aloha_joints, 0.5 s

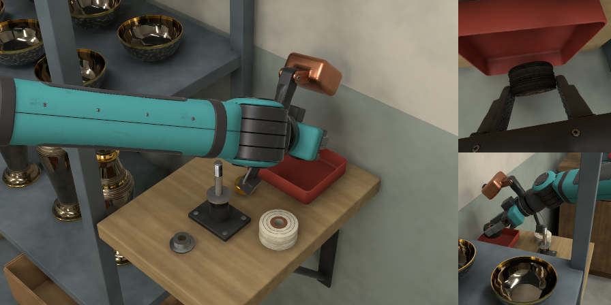R joints 23 6 106 59 36 -78, 819 -195 70, 78 22 -58, -27 96 0, 57. Camera 161 -681 708, 54 54 -64, 70 -71 -1
[0.395, 0.098, 1.856, 1.031, 0.623, -1.365, 0.52]

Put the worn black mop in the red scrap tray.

[0.395, 0.106, 1.871, 1.058, 0.612, -1.398, 0.45]
